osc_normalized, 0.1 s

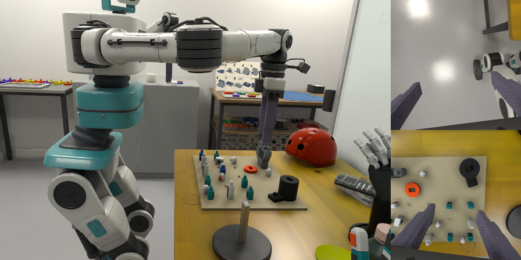R 520 -214 193, -1 0 -100, -14 -99 0, 75. L 220 380 275, 0 0 -100, 0 -100 0, 128. Base. Camera 265 -973 432, 7 95 -29, 100 -5 5

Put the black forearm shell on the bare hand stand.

[0.055, -0.026, -0.068, 0.006, 0.000, -0.007, -0.18, 0.000, 0.000, 0.000, 0.000, 0.000, 0.000, -1.00, 0.000, 0.000, 0.000]
